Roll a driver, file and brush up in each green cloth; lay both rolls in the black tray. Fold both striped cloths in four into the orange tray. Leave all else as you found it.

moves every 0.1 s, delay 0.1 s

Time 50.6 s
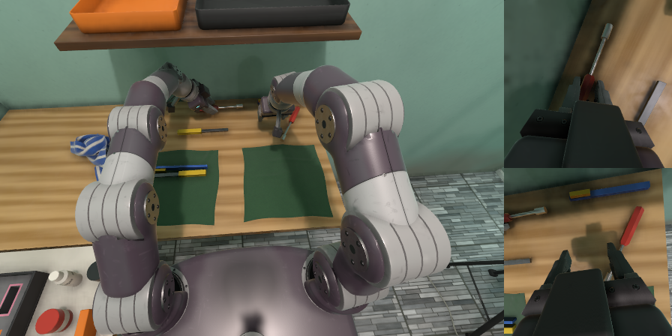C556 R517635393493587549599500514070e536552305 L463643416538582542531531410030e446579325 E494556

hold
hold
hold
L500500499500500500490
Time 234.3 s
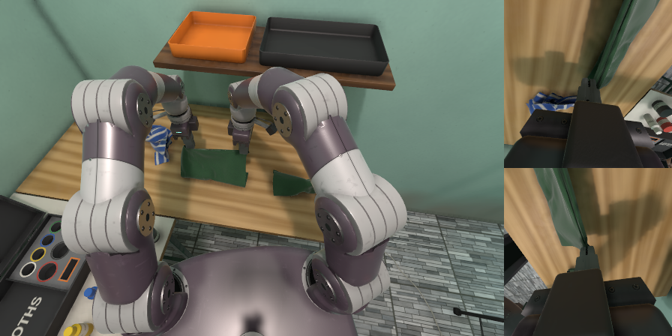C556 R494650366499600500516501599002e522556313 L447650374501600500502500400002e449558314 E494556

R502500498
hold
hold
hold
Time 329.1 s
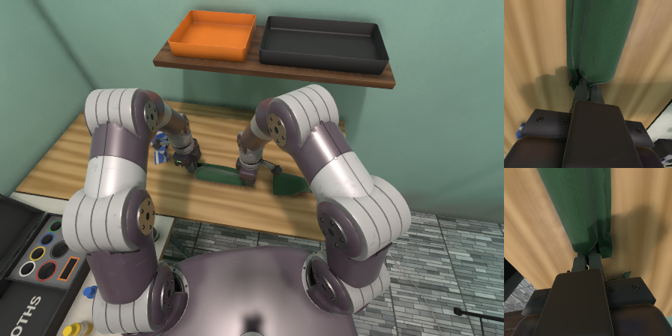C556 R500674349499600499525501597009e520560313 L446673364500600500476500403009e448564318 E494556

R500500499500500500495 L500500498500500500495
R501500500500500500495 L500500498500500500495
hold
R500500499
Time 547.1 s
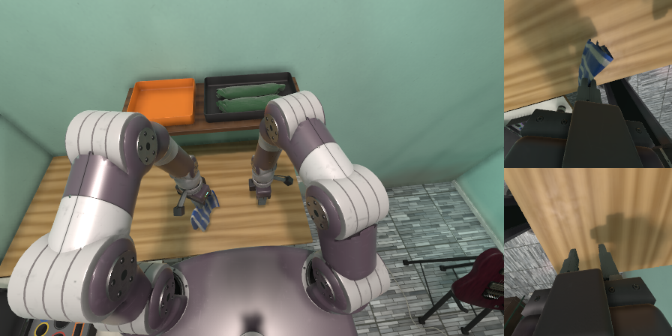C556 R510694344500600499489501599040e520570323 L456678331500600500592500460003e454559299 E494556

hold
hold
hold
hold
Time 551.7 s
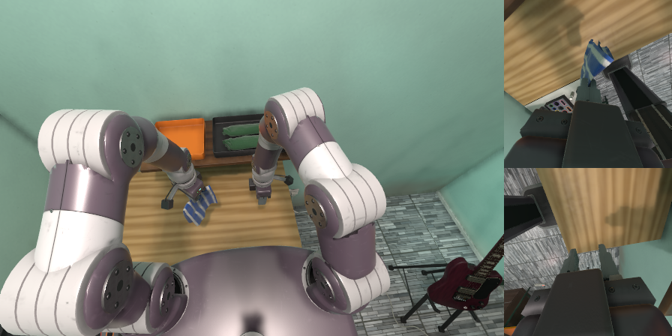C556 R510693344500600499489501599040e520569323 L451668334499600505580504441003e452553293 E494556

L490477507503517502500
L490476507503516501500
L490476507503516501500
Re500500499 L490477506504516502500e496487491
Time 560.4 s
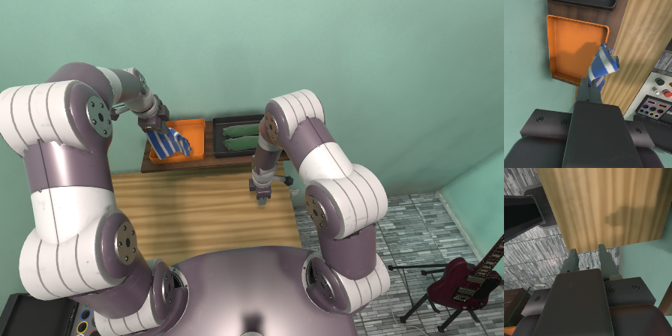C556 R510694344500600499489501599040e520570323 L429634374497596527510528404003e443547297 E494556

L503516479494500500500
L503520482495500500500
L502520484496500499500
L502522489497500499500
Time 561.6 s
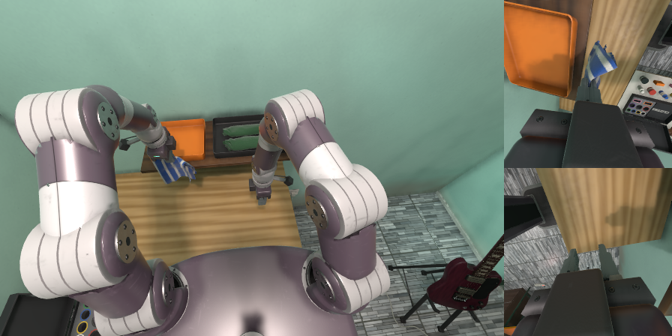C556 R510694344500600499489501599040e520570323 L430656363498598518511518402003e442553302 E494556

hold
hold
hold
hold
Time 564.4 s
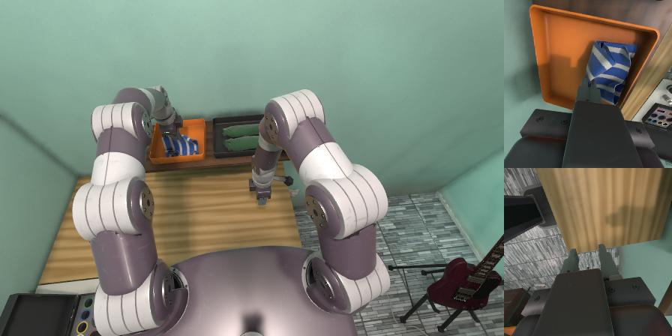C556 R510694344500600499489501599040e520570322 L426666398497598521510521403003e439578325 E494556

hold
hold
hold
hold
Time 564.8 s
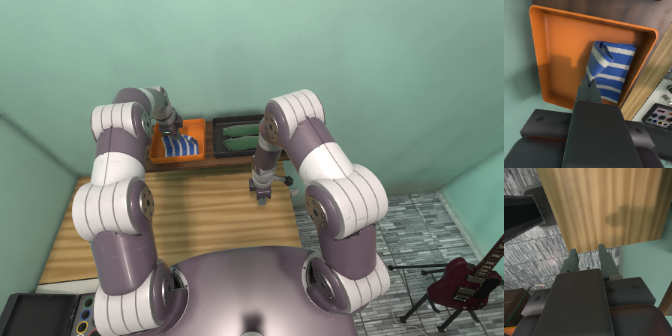C556 R510694344500600499489501599040e520570323 L426666398497598521510521403003e439578325 E494556

hold
hold
hold
L500502505501500500500
L499505511502500500500
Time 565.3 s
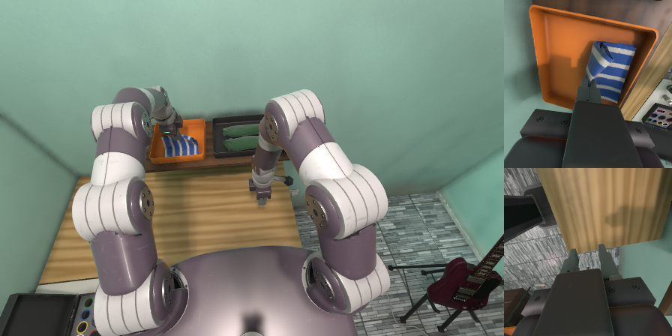C556 R510693344500600499489501599040e520570323 L426667399497598521510521403003e439579326 E494556

L499506513502500500500
L499506513503500500500
L500506513
L500505512503500501500
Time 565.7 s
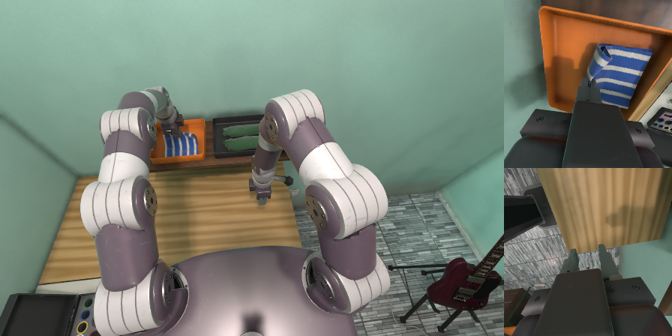C556 R510694344500600499489501599040e520570323 L425670405498597524510524403003e438586329 E494556

L499506511503500501500
L499506511503500500500
L500505509
L500503507502500500500
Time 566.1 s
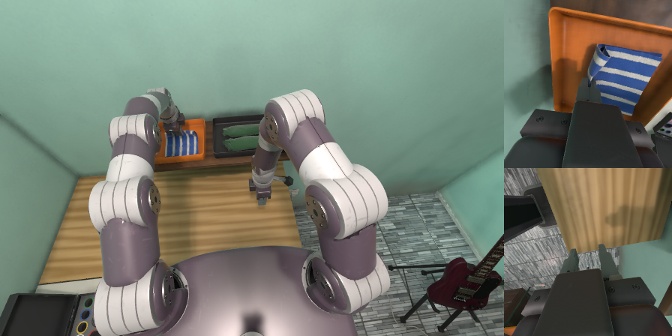C556 R510694344500600499489501599040e520570323 L425673411497596527510527404003e438592331 E494556

L500504506
L500503506
L501501503501500500500
hold
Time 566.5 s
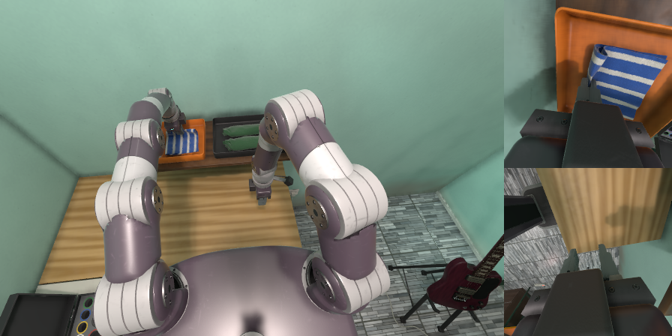C556 R510694344500600499489501599040e520570322 L424674413497596529510529405003e438596332 E494556

hold
hold
hold
L500499500500500501510
L500499501500500501515
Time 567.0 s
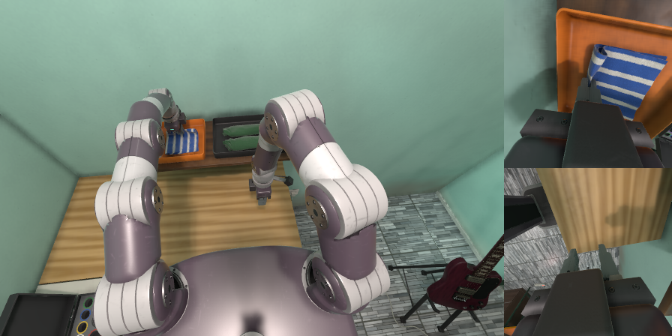C556 R510694344500600499489501599040e520570323 L424674414497596529510529405006e438596332 E494556

L500498502
L501498502
L501499501
L500499502
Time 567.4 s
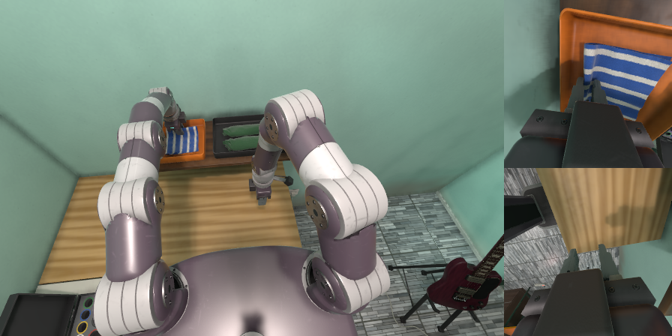C556 R510694344500600499489501599040e520570323 L424674415496596529510529405018e438598333 E494556

L500498503501500500500
L500498503
L500497504502500500500
L500497503
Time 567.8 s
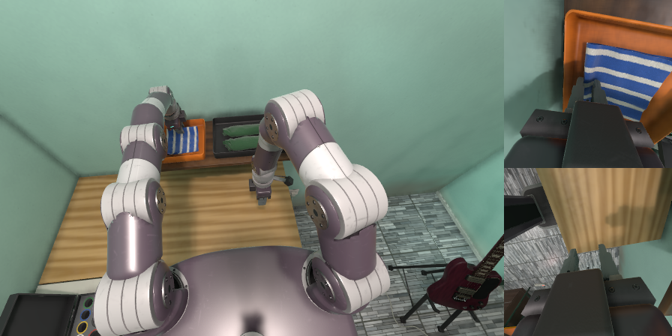C556 R510694344500600499489501599040e520570323 L424674417496595530510530405018e438601334 E494556

L501490502502500500500
L501483501502500500506
L501479496502500500500
L501478492503500500506
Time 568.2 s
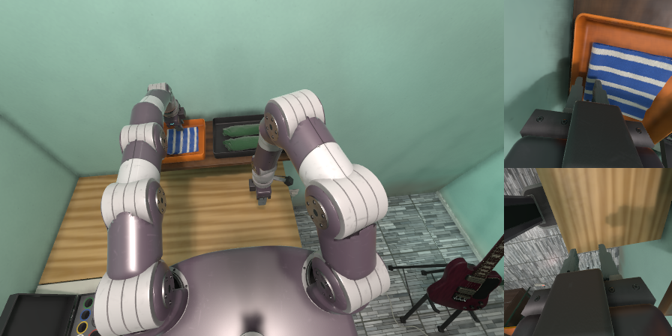C556 R510694344500600499489501599040e520570322 L424669418497595532510532406024e438596333 E494556

L502479490
L502479489501500501510
L500479482500500500500
L499479474498500500510
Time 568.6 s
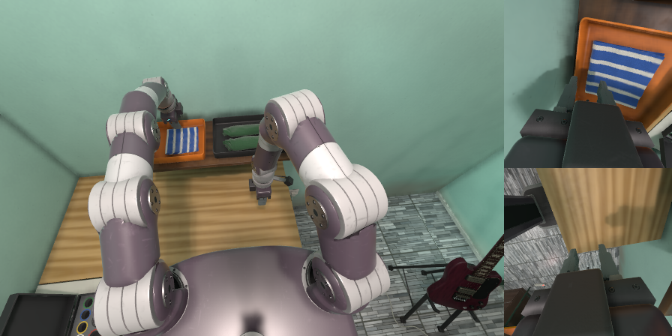C556 R510694344500600499489501599040e520570323 L424660415496593535510535407040e438583328 E494556

L499479470496500500500
L499481471496500499500
L499488482
L500496493
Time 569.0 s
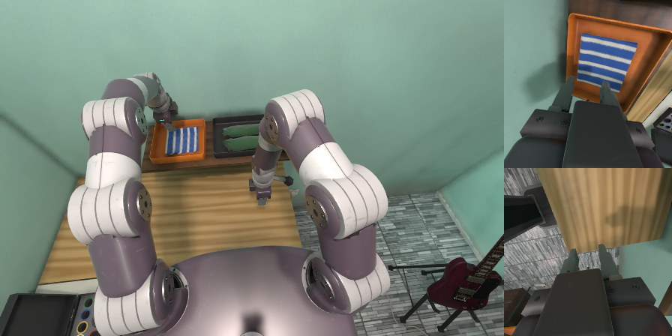C556 R510694344500600499489501599040e520570323 L423652403497595532510532406050e438571322 E494556

hold
hold
hold
hold
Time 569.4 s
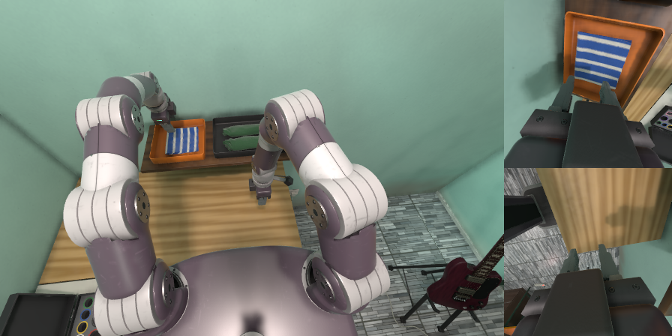C556 R510694344500600499489501599040e520570322 L423652403497595531510531406050e438571321 E494556

hold
L501498498
hold
hold
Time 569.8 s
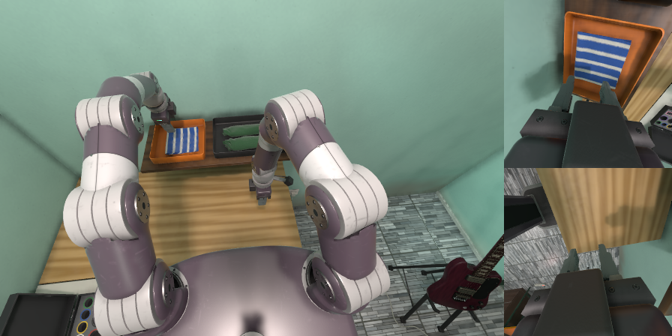C556 R510693344500600499489501599040e520570323 L423652403497595531510531406050e438571322 E494556

hold
hold
L502497478498500500500
L503495458496500500500
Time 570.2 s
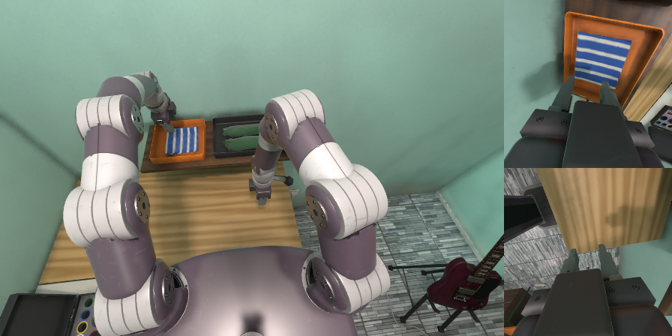C556 R510694344500600499489501599040e520570322 L423652402497595531510531405050e438568319 E494556

L503493450495500500500
L503494450495500500500
L503495451495500500500
L503496454494499499500
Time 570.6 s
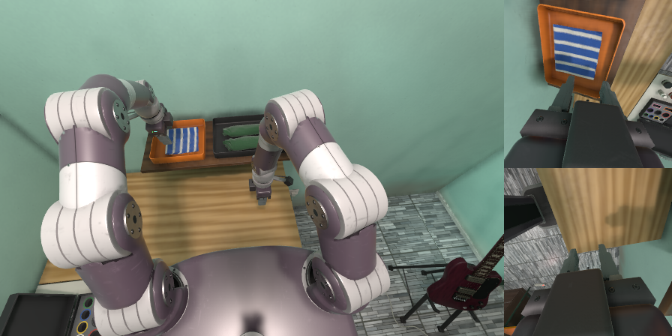C556 R510693344500600499489501599040e520570323 L424650381497597525510525404050e440556308 E494556

L500499463494494498500
L497503472495488498497
L496504476495485498500
L496504476495485498500
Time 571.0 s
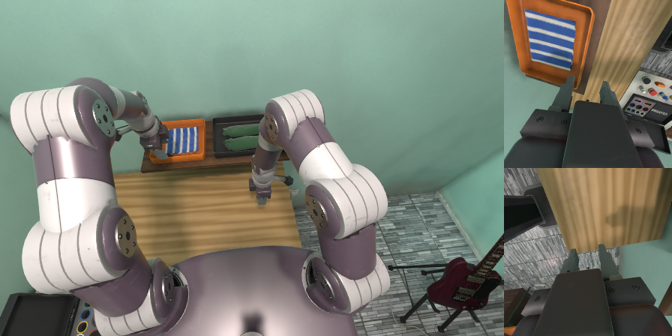C556 R510694344500600499489501599040e520570323 L424650367497598518523518404047e440552302 E494556

L496504475495485498500
L497503475495485499500
L497503476496485499500
L496504477496485498500
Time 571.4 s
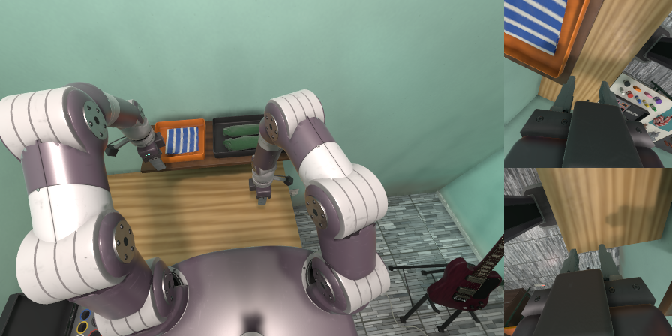C556 R510694344500600499489501599040e520570323 L422652356497599510545510411047e439551298 E494556

L496504477495485498500
L497504477495485498497
L497503477496485498500
L496503477496485499500
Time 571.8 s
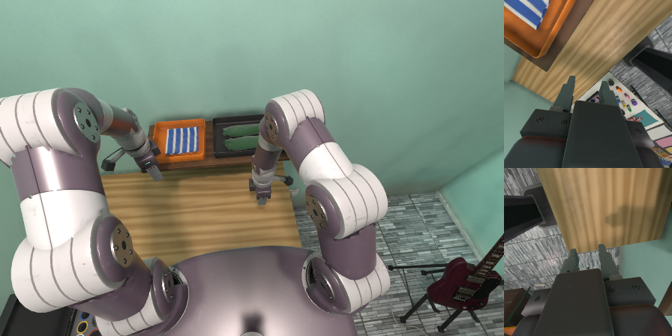C556 R510694344500600499489501599040e520570323 L420655347499600503565503424044e438550296 E494556

L493506481497485499500
L490509486499485500500
L488511488500484500500
L487510488500484500500
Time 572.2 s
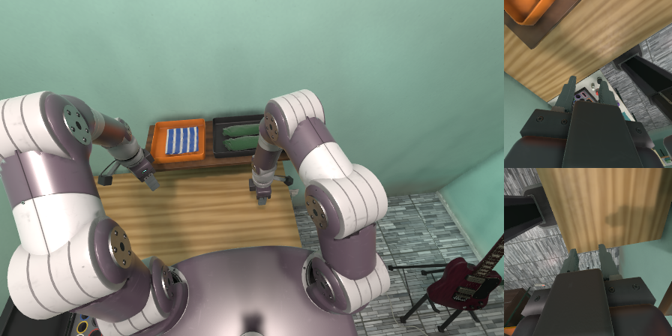C556 R510694344500600499489501599040e520570323 L416658339500600500581500441044e435551295 E494556

L487510488500484501500
L488510488500484501497
L488510488500484500500
L488510488500484500500
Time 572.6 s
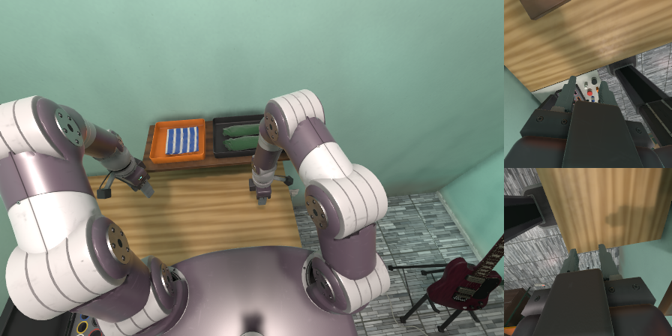C556 R510694344500600499489501599040e520570323 L410663334500600500593500463041e431553295 E494556

L488510488500484501500
L488510488500484501500
L487510488500484501500
L487510488500484500500
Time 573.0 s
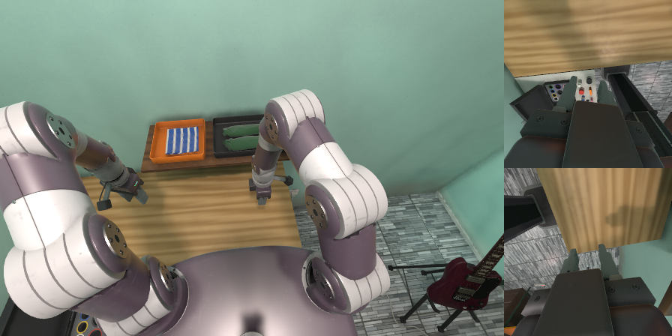C556 R510694344500600499489501599040e520570323 L404668329500600500599500487041e426555295 E494556

L488510488500485500500
L489509489500486501500
L494504493500491501500
R501499499 L499500497
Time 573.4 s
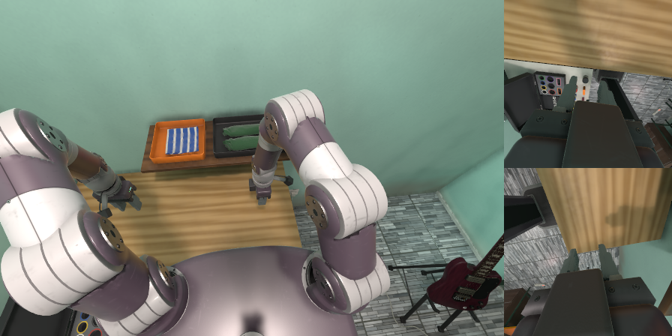C556 R510694344500600499489501599040e520570323 L399673325500600500600500510041e423557294 E494556

hold
hold
hold
hold
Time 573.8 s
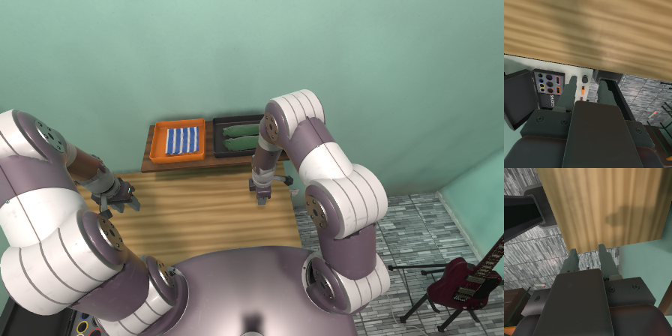C556 R510693344500600499489501599040e520570323 L399673325500600500599500510041e422557294 E494556

L501500499
hold
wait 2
B500500502
B499500509
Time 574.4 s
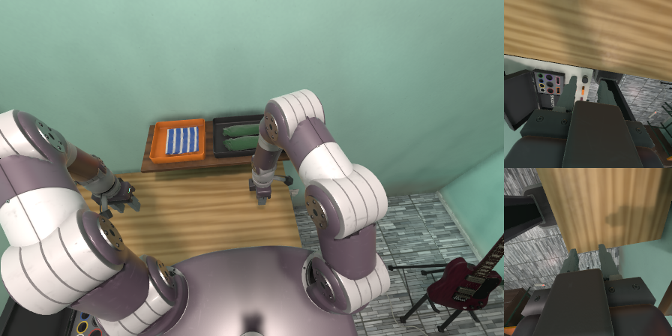C556 R510693344500600499489501599040e520570323 L399673325500600500599500510041e422557294 E494556

B497501519
B496501530
L500499498 B495501539
B494502547
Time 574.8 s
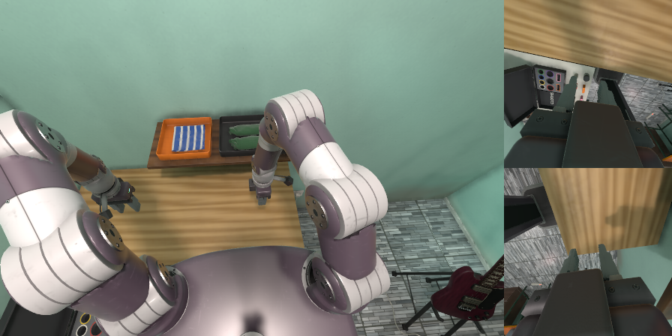C556 R510693344500600499489501599040e518570323 L399673325500600500599501510041e421557292 E494556

B493503555
B492502563
B492502568
B491502572
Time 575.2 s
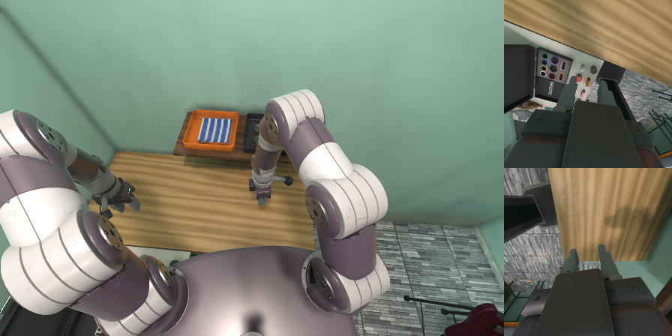C556 R510694344500600499489501599040e518570323 L399673325500600500599500510041e421557292 E494556

B490503576
B490503578
B490503579
B490502578
